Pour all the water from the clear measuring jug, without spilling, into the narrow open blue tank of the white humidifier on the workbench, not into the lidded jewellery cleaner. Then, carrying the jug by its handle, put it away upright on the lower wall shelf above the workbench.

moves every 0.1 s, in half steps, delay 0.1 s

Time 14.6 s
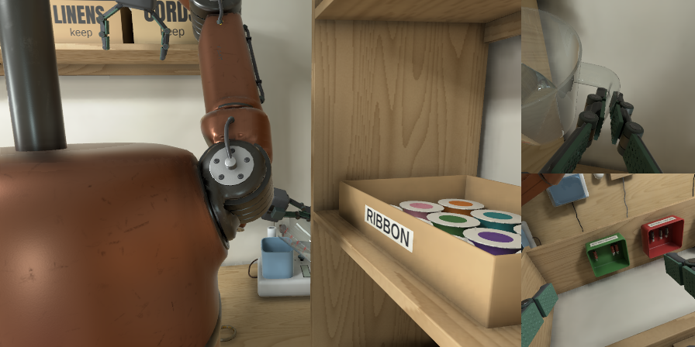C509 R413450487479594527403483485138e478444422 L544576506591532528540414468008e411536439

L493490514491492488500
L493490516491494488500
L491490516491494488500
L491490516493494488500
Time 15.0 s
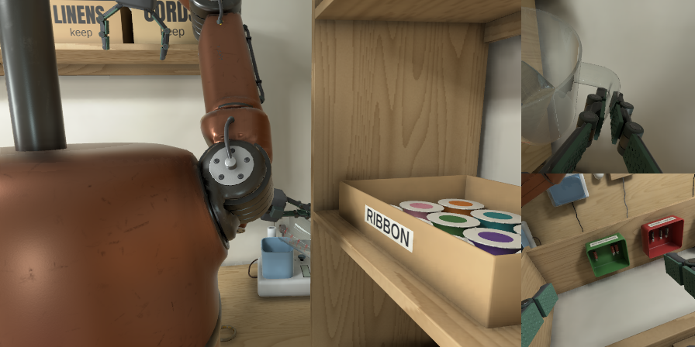C509 R413450487479594527403483485138e478444422 L542574509591527530535410475008e410541438

L491490514493492488500
L491490514491492488500
L490488513491494488500
L491488514493494488500
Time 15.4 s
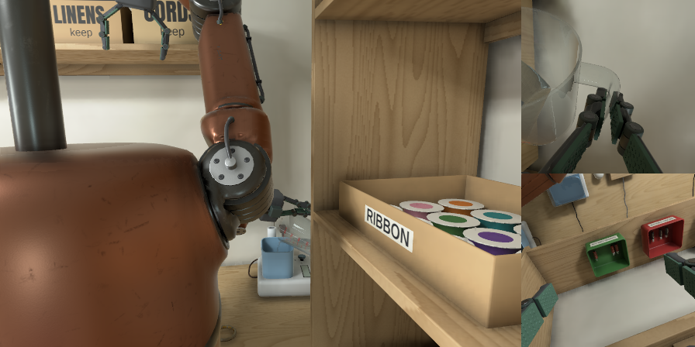C509 R413450487479594527403483485138e478444422 L541573512592522533529406481008e409545438

L489488515493494488500
L489490515493494488500
L488488513493494488500
L488488513493494488500
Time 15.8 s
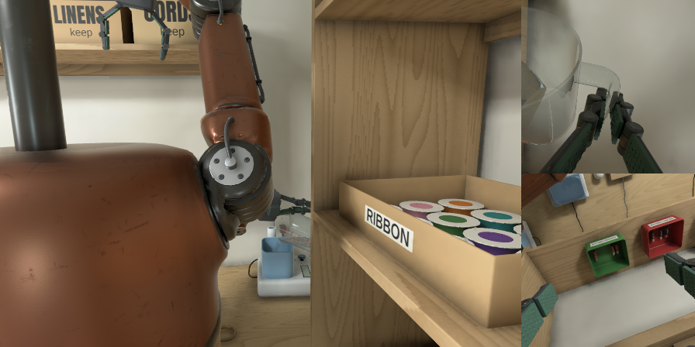C509 R413450487479594527403483485138e478444422 L539571515592517536523404486008e408549437

L488486513493492488500
L486488514493492488500
L486488514493494488500
L484488515493494488500
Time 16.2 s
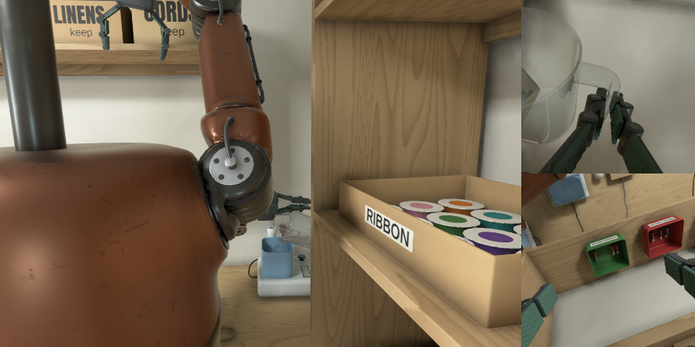C509 R413450487479594527403483485138e478444422 L537569518591512539516402491008e407554436

L484488515493494488500
L482490514493492488500
L478488515494492485500
L474488517493492483500
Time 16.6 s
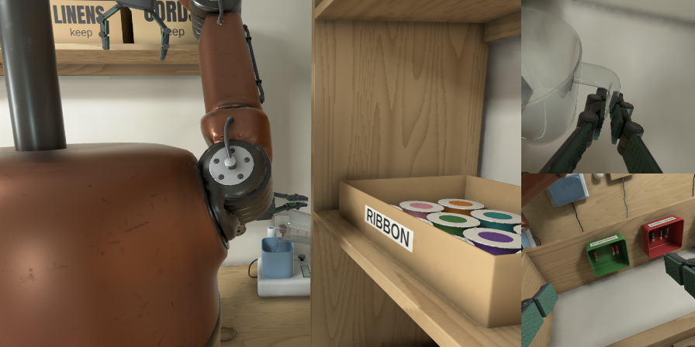C509 R413450487479594527403483485138e478444422 L534568520590507542509400496008e406558435

L469488521493492481500
L466490524490492480500
L464490523490490480500
L462490524492490480500
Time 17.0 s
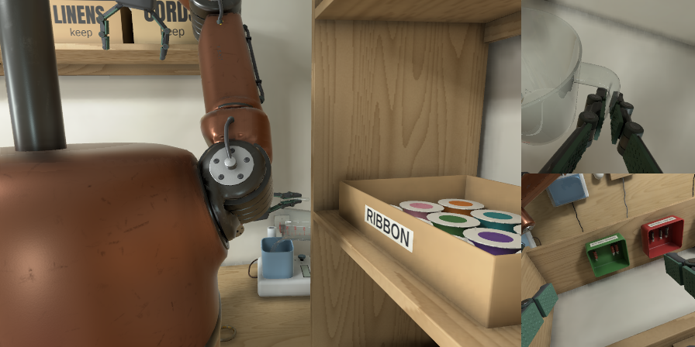C509 R413450487479594527403483485138e478444422 L529566524589499546498400501008e405564433

L464490518492490480500
L468492517493490481500
L478494511494492485500
L486496508496494491500
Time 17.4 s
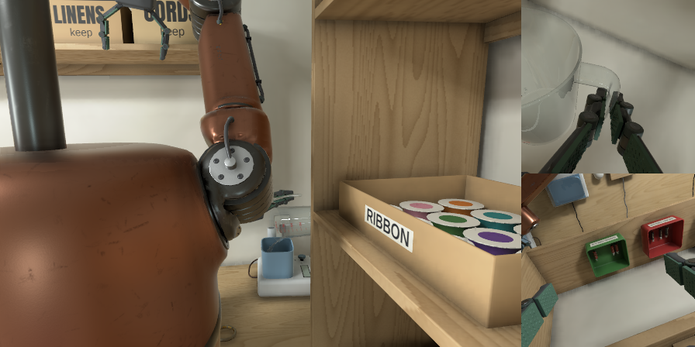C509 R413450487479594527403483485138e478444422 L522564528585491552487401506008e404570430

L493498503
L496498501499498496500
hold
hold
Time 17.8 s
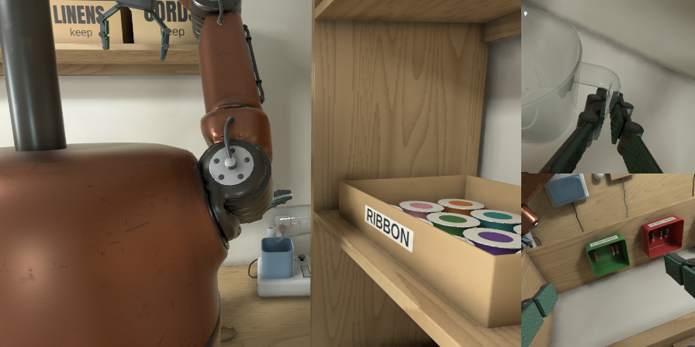C509 R413450487479594527403483485138e478444422 L521564529584489554483402507008e405573428

hold
hold
hold
L501498497
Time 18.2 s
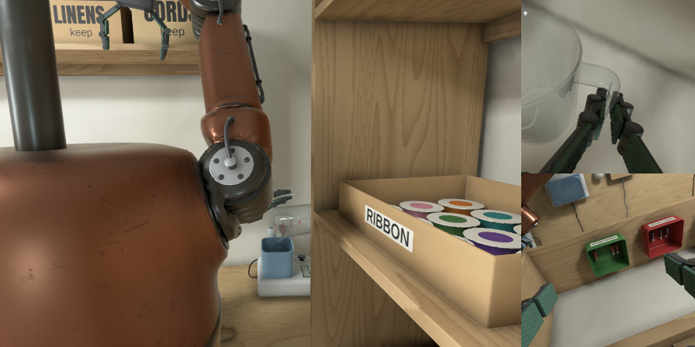C509 R413450487479594527403483485138e478444422 L521564529584489554483402507008e405573428

hold
hold
hold
hold
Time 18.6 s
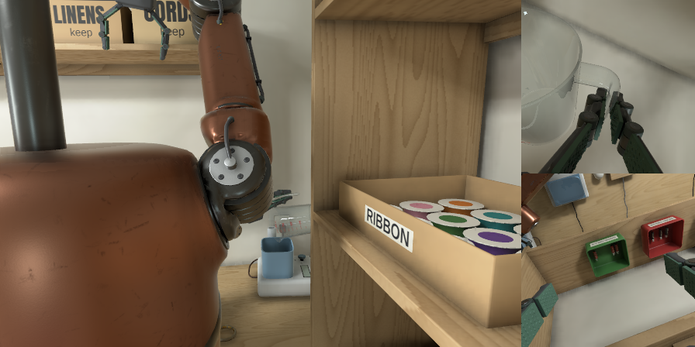C509 R413450487479594527403483485138e478444422 L521564528584489554483402507008e405573427

hold
hold
hold
hold
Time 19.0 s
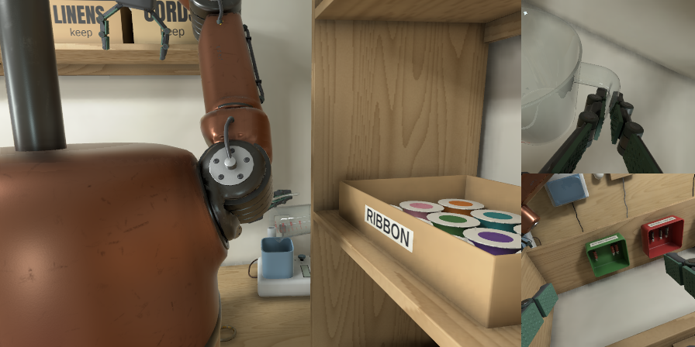C509 R413450487479594527403483485138e478444422 L521564528584489554483402507008e405573427

hold
hold
hold
hold
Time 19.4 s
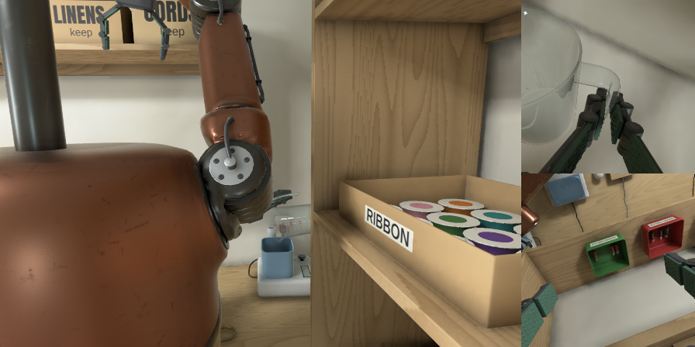C509 R413450487479594527403483485138e478444422 L521564528584489554483402507008e405573427

hold
hold
hold
hold
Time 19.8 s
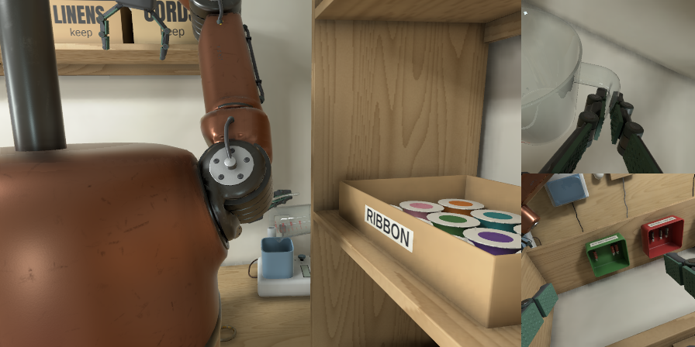C509 R413450487479594527403483485138e478444422 L521564528584489554483402507008e405573427

hold
hold
hold
hold
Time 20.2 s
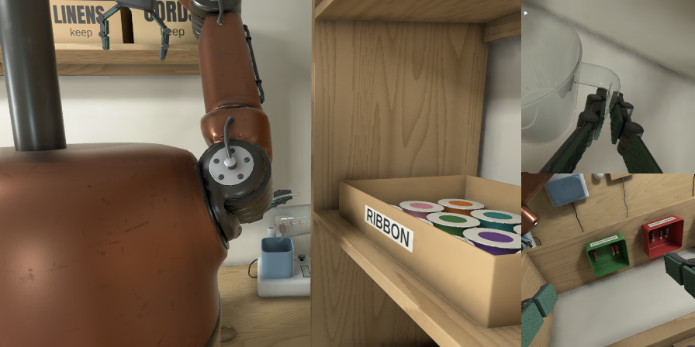C509 R413450487479594527403483485138e478444422 L521564528584489554483402507008e405573427

hold
L507500495501504504500
L513502490503506507500
L526504483508508514500
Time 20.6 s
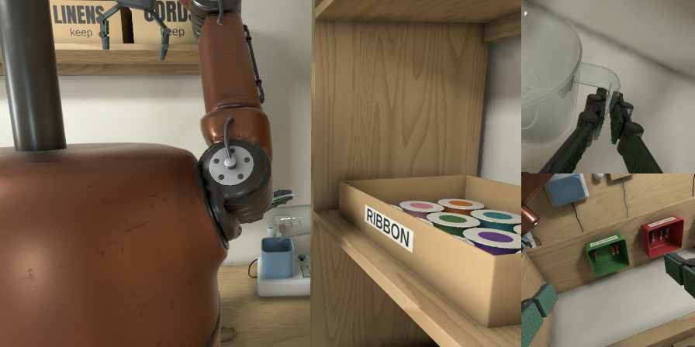C509 R413450487479594527403483485138e478444422 L522564528584490553484401506008e405572428

L538508476511512522500
L548512468514516529500
L554514462516518535500
L549516455517518538500
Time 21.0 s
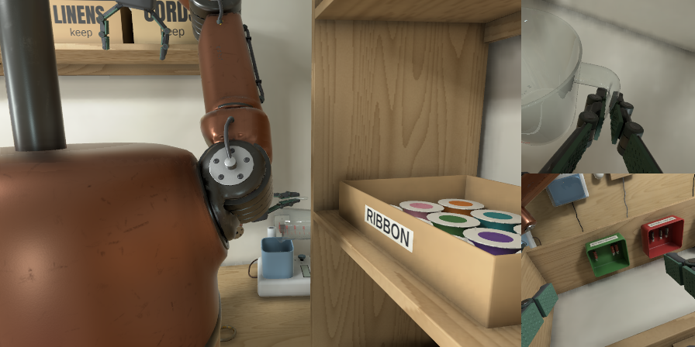C509 R413450487479594527403483485138e478444422 L529566524589498546498400500008e405566432

L542510449519516538500
L530498441520514539500
L520484430522512539500e464446534
L501466422522510539500e447448536
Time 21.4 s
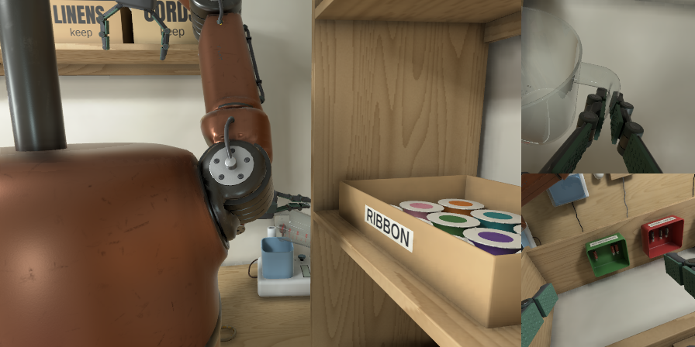C509 R413450487479594527403483485138e478444422 L537567515591515538521403488008e404555437

L485454413524510538500
L468446409524510538500
L455442408525510537500
L439444410525510537500
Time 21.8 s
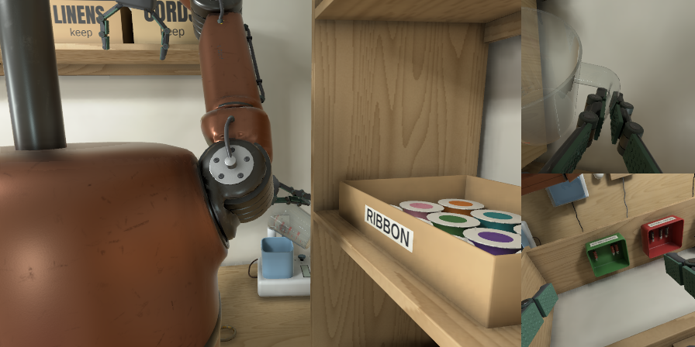C509 R413450487479594527403483485138e479443422 L534560500587531538542413473008e394546443

L426444415525510537500
L413446422525512537500
L404446430525512537500
L395450440525512537500
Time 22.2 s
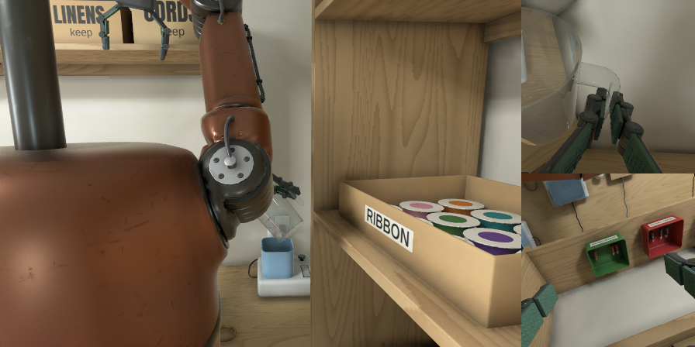C509 R413450487479594527403483485138e479443422 L521551485581544539558430458008e380526448

L390448449525512537500e418358483
L386448457527512537500e420362471
L385446464527512537500
L386444472529510536500
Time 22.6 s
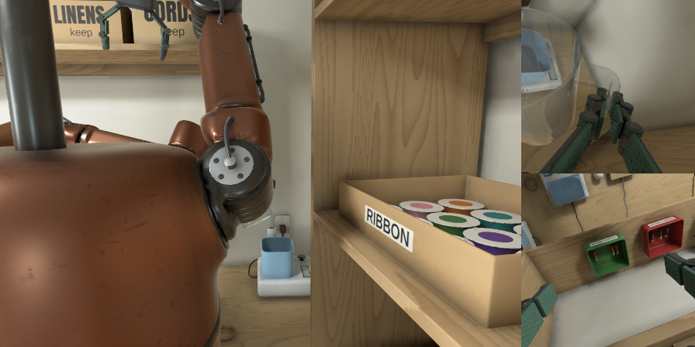C509 R413450487479594527403483485138e479444422 L501542476573554542568452444008e365502446

L391440481528510534500
L394438488529510536500
L398434497530510533500
L400436507530510531500
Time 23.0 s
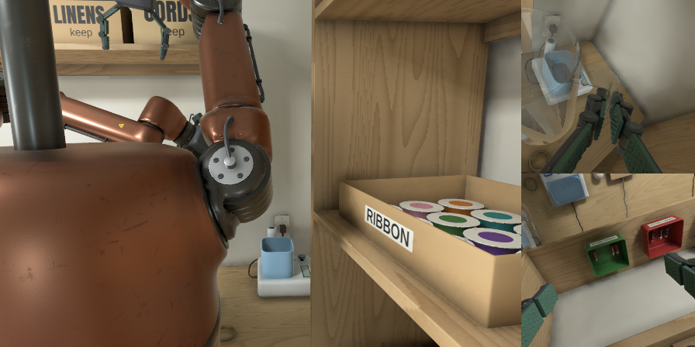C509 R413450487479594527403483485138e479443422 L482532473564560548571477434008e353480436

L404440518526512528500
L417452539522510523500
L435464558517508517500
R500500500 L456482580511504511500
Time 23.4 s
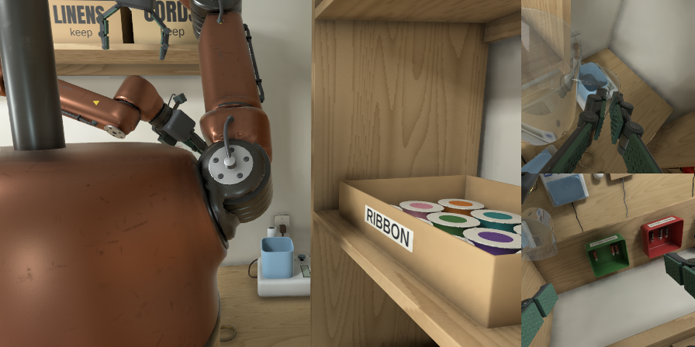C509 R413450487479594527403483485138e479443422 L465523477557562554569499427008e342466424

L471494595
L482502606503500503500
L484504607
L486506607
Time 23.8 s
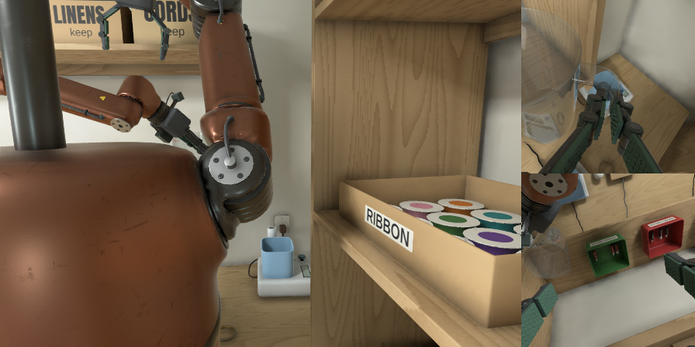C509 R413450487479594527403483485138e479443422 L460522494556563554567504426008e340466424

L487506602
L488510595
L491516581
L493518563
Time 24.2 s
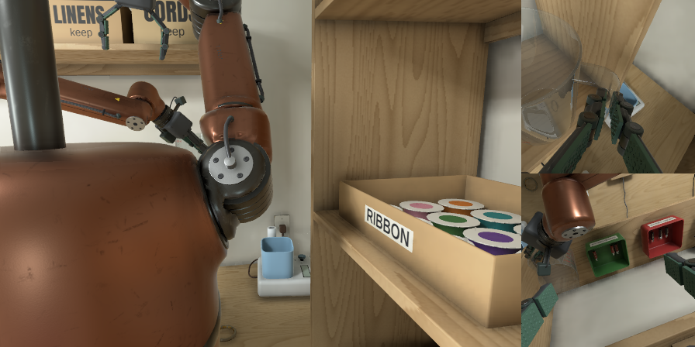C509 R413450487479594527403483485138e479443422 L457524511556562554567504426008e344470428

L494518545e517516515
L496514527
L498510516
hold
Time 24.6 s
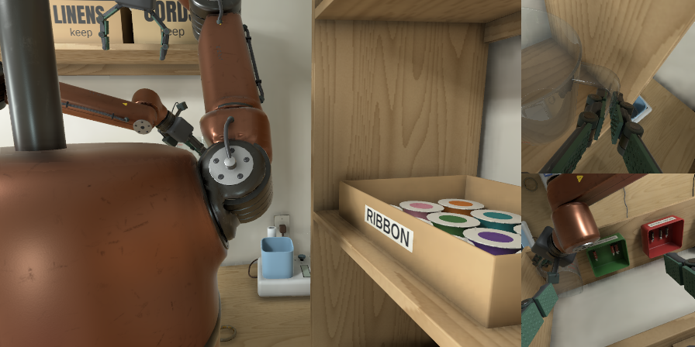C509 R413450487479594527403483485138e478444422 L456527519556562555568504426008e347474431

hold
hold
hold
L499502498
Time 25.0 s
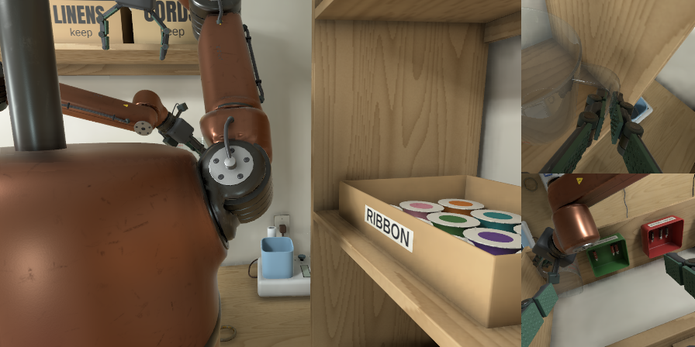C509 R413450487479594527403483485138e478444422 L456527520556562555568504427008e347474432

L499506498
L499510498
L500512500
L500514500
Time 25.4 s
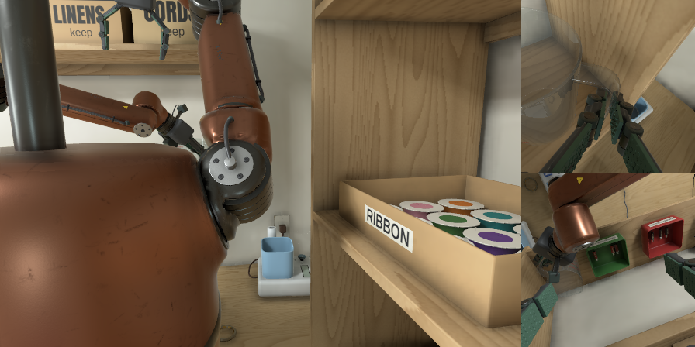C509 R413450487479594527403483485138e478444422 L456529520556562555568504427008e347475432

L499514498
L499514498
L500498500
hold
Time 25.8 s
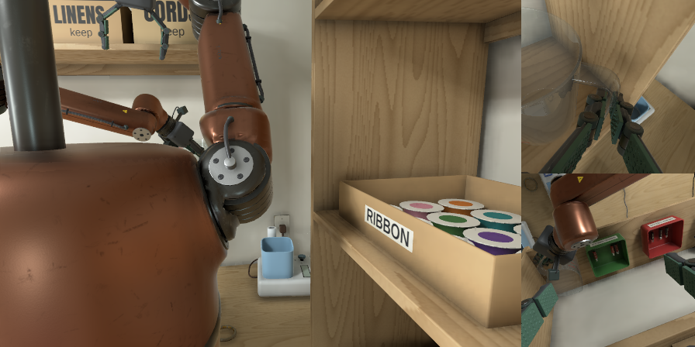C509 R413450487479594527403483485138e478444422 L456530520556561556568505427008e346476433

hold
hold
hold
hold
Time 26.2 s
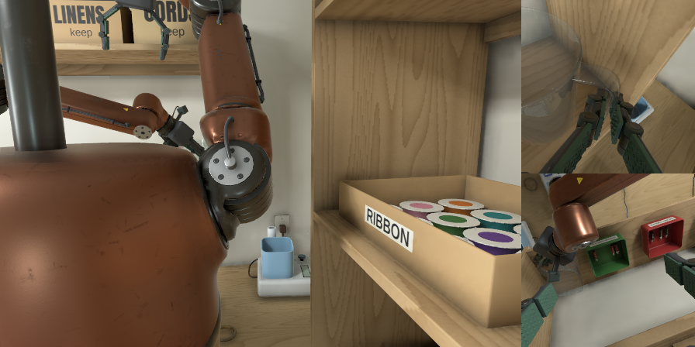C509 R413450487479594527403483485138e478444422 L456530520556562555568504427008e347476432

L499500498500500500521
hold
hold
hold
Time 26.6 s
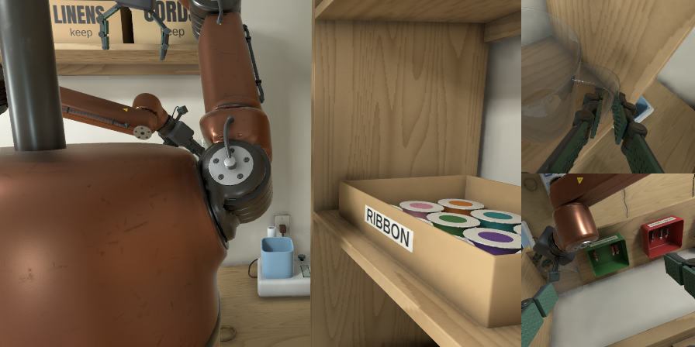C509 R413450487479594527403483485138e478444422 L456530520556562555568504427019e346476432

hold
hold
L499498498
L495494493
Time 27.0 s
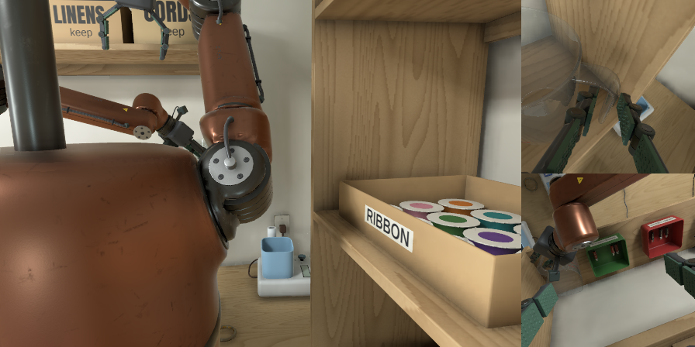C509 R413450487479594527403483485138e478444422 L456530520556562555568504427029e346476432

L489486489
L481478479
L476470471
L470464456
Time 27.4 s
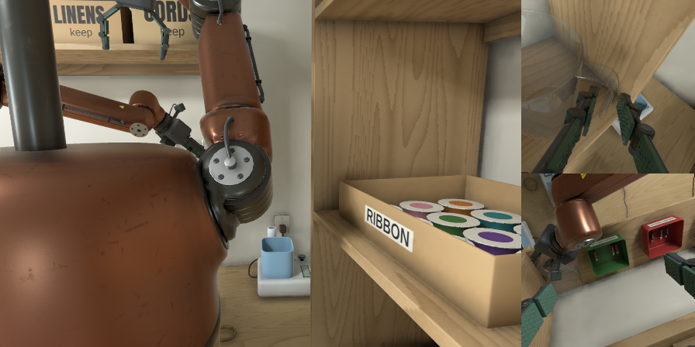C509 R413450487479594527403483485138e478444422 L454527518556562555568504427029e345475431

L469460443
L471462427
L476466417
L481472415e463468455
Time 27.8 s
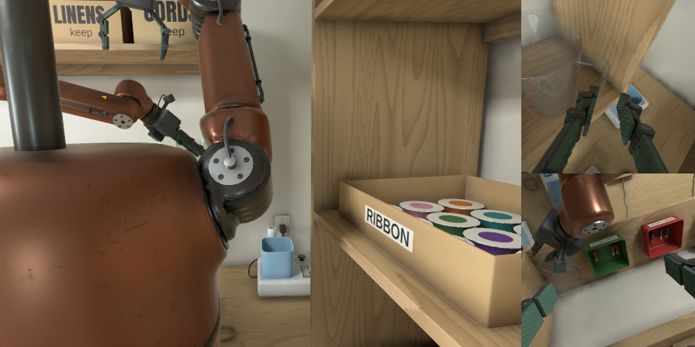C509 R413450487479594527403483485138e478444422 L449521507556562556568504427029e337470425

L487478423
L492484441
L495490461
hold
